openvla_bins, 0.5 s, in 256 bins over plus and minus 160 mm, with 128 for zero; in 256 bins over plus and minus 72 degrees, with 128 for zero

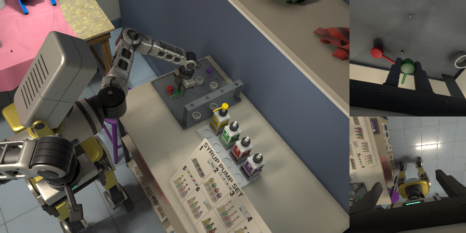R -220 181 723, -4 53 84, -78 51 -36, 110. L 27 -120 1540, -19 60 78, 51 74 -44, 26. Base. Camera 1302, 4 -53 -84

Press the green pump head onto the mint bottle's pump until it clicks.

128 128 128 128 128 128 255 180 131 37 128 128 130 0 128 128 128
